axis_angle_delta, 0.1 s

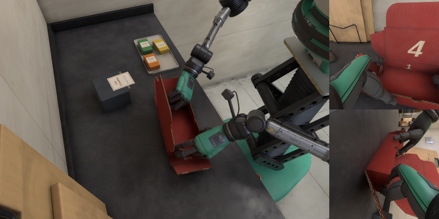R 536 6 33, 78 2 -63, -2 100 1, 0, tips 15 40 124, 23 52 125, 9 52 124, -10 43 56, -22 42 51. L 492 178 47, 37 -46 -81, -84 -54 -8, 96, tips 15 12 123, 26 -109 123, 6 -106 125, -10 -40 66, -21 -39 60. Base. Camera 632 571 743, -9 -61 -79, -99 15 0

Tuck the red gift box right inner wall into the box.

right position: 0.2 0.0 -0.2; thumb: 0.4 2.5 -1.1; index: -0.2 -1.0 -0.4; middle: -0.4 -1.3 -0.7; ring: 0.0 0.0 0.0; little: 0.0 0.0 0.0
left position: 0.2 0.0 -0.9; rotation: -0.17 0.98 -0.06 1.7; gripper: 8.9; thumb: 0.0 -0.4 0.1; index: -0.5 0.5 0.1; middle: 0.0 0.0 0.0; ring: 0.0 0.0 0.0; little: 0.0 0.0 0.0
base: 0.0 0.0 0.0
